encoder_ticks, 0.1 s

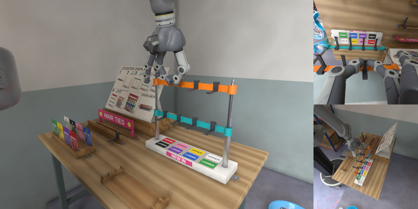R joints 48 24 24 117 -19 28 -87, 563 -232 306, 30 -6 -95, 44 89 8, 5, tips 0 -16 175, 30 95 176, 0 13 178, -30 95 176. Torso joints 869. Base. Camera -41 -343 375, 93 26 -25, 26 -96 -1
2592,2324,2321,3376,1831,2363,1058,5,0,-16,175,30,95,176,0,13,178,-30,95,176,869,0,0,2048

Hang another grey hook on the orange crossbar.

2592,2333,2321,3372,1831,2358,1057,0,0,-11,173,30,95,177,0,3,174,-30,95,176,869,0,0,2048
